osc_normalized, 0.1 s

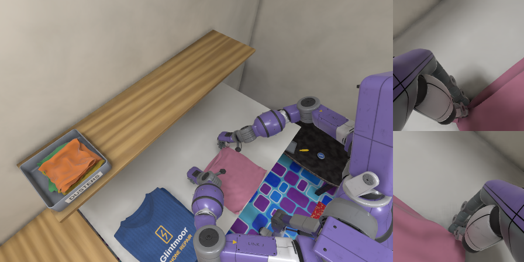R 563 -104 795, -3 4 -100, 100 10 -2, 0, tips 15 53 118, 23 54 125, 3 57 125, -13 50 121. L 551 134 796, -3 -4 -100, -100 7 2, 0, tips 14 -38 125, 21 -49 125, 2 -48 124, -13 -47 122. Base. Camera 303 435 1826, 36 -42 -83, -76 -65 0

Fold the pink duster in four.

[0.001, -0.001, 0.012, 0.000, 0.000, 0.000, 1.00, 0.000, 0.000, 0.000, 0.000, 0.000, 0.000, 0.000, 0.000, 0.000, 0.000, 0.000, 0.000, 0.001, 0.000, 0.009, 0.000, 0.000, 0.000, 1.00, 0.000, 0.000, 0.000, 0.000, 0.000, 0.000, 0.000, 0.000, 0.000, 0.000, 0.000, 0.000, 0.000, 0.000, 0.000]
